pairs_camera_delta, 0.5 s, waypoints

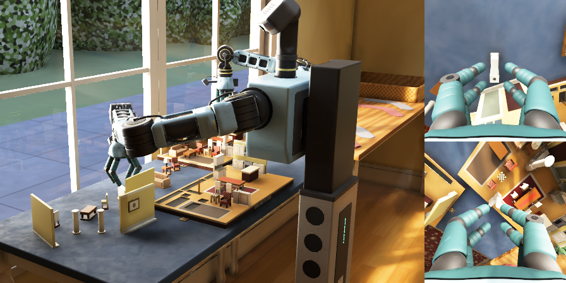R 48 -130 2235, -1 96 27, -24 -26 93, 16, tips 19 -17 131, 19 16 131, -19 16 131, -19 -17 131. L -292 124 1830, -1 96 27, 82 -14 55, 31, tips 19 23 131, 19 -24 131, -19 -23 131, -19 23 131. Base. Camera 671, 1 -96 -27

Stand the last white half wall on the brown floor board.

R: position x=+0 y=+0 z=+0 rotation rx=+0.0 ry=+0.0 rz=+0.1 grip=+1 thumb thumb_x=+0 thumb_y=+0 thumb_z=+0 index index_x=+0 index_y=+0 index_z=+0 middle middle_x=+0 middle_y=+1 middle_z=+0 ring ring_x=+0 ring_y=+0 ring_z=+0 | L: position x=+1 y=+30 z=+6 grip=+1 thumb thumb_x=+0 thumb_y=-1 thumb_z=+0 index index_x=+0 index_y=+0 index_z=+0 middle middle_x=+0 middle_y=+0 middle_z=+0 ring ring_x=+0 ring_y=+0 ring_z=+0 | base forward=+0 left=+0 turn_left=+0.0
